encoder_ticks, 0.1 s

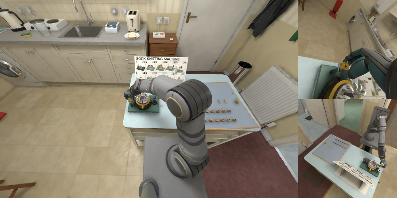R joints -33 20 1 111 42 20 -60, 420 303 124, -1 -1 -100, 54 84 -1, 21, tips 13 24 104, 21 57 105, 5 57 105. Torso joints 536. Base. Camera 12 161 698, 59 1 -81, 2 -100 0
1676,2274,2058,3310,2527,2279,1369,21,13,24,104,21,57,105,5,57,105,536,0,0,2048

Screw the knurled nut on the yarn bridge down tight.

1266,2280,1687,3348,2301,2191,1926,6,14,35,101,19,50,104,5,51,103,536,0,0,2048
